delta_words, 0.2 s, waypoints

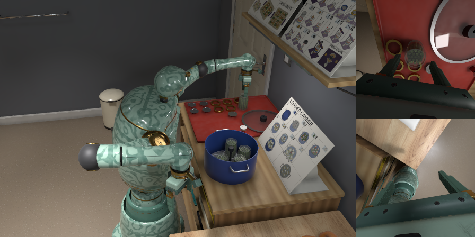R -3 905 853, 0 100 0, -57 0 -82, 110. L 403 974 1803, 0 100 0, -4 0 -100, 73. Base. Camera 1100, -1 54 84, 100 1 0

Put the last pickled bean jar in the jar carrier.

R right 0 L right 1 down 18 tipaway 0 B500500500
